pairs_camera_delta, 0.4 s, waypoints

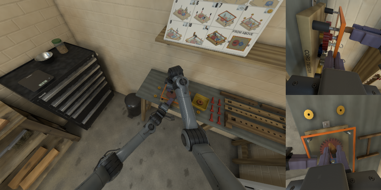R 208 -50 751, 9 40 91, 36 -87 34, 18. L 223 40 749, 65 -64 42, -1 -55 -83, 6. Base. Head 0 56. Camera 707, 0 -56 -83

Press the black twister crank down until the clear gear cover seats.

R: position x=+4 y=-6 z=+4 rotation rx=+0.9 ry=+2.4 rz=+6.0 grip=-1 | L: position x=+0 y=+0 z=-1 rotation rx=+0.3 ry=+0.3 rz=-0.2 grip=-6 | base forward=+0 left=+0 turn_left=+0.0
